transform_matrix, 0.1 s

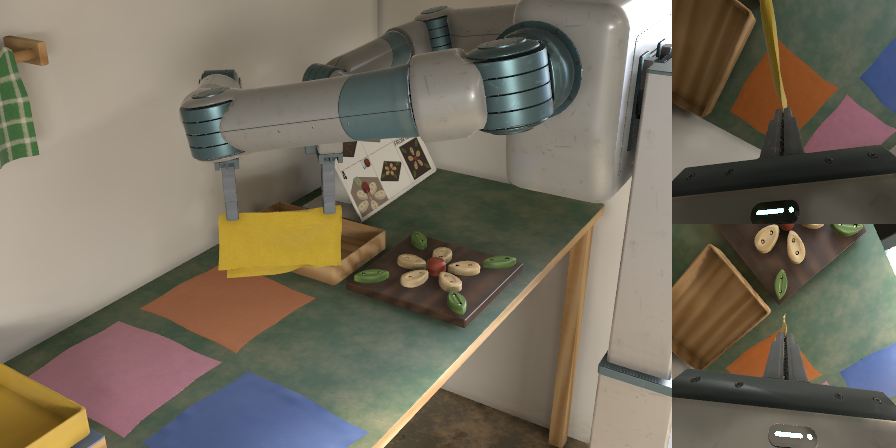R 555 -17 214, 0 0 -100, -67 74 0, 3. L 702 116 216, -1 0 -100, -67 75 1, 3. Base. Camera -330 1215 890, 52 -74 -43, -82 -57 -2
right matrix: -0.743 -0.669 -0.001 0.555 -0.669 0.743 0.000 -0.017 0.001 0.000 -1.000 0.214; gripper: 0.003
left matrix: -0.745 -0.667 -0.011 0.702 -0.667 0.745 0.001 0.116 0.007 0.008 -1.000 0.216; gripper: 0.003
base: 0.000 0.000 0.000

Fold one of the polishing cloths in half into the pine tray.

right matrix: -0.834 -0.552 -0.002 0.583 -0.552 0.834 0.000 -0.020 0.002 0.001 -1.000 0.215; gripper: 0.006
left matrix: -0.835 -0.550 0.006 0.748 -0.549 0.835 0.004 0.089 -0.007 0.000 -1.000 0.216; gripper: 0.005
